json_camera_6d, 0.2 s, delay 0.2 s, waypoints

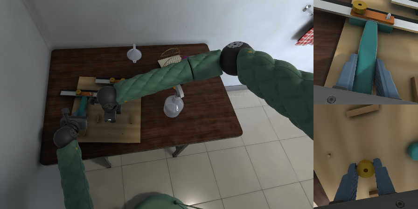R -220 66 902, -12 46 88, -3 -89 46, 26. L -389 42 925, -7 -45 89, 99 5 11, 28. Base. Camera 906, 12 -47 -88
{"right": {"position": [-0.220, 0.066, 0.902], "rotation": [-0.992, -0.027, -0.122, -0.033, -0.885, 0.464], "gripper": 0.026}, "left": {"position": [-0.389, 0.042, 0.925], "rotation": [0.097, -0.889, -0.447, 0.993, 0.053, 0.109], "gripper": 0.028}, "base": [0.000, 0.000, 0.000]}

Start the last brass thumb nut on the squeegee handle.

{"right": {"position": [-0.227, -0.025, 0.922], "rotation": [-0.714, 0.571, -0.405, -0.689, -0.674, 0.266], "gripper": 0.001}, "left": {"position": [-0.389, 0.041, 0.925], "rotation": [0.098, -0.888, -0.450, 0.992, 0.053, 0.110], "gripper": 0.000}, "base": [0.000, 0.000, 0.000]}
